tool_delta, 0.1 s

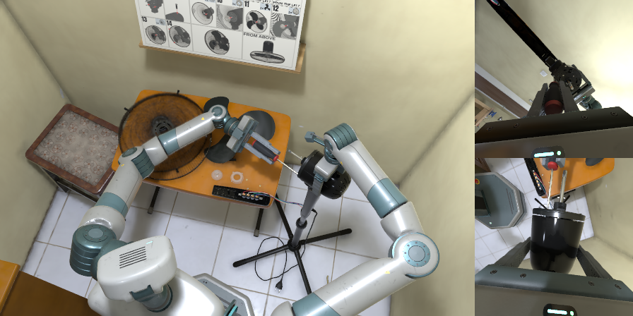R 250 1276 543, 3 100 -1, 67 -1 74, 108. L 84 1335 652, 74 -6 -67, 52 -56 64, 30. Base. Camera 2259, -3 90 44, 100 3 0

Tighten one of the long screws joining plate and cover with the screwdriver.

R500501500500500501490 L500500497500499440471 B500500500
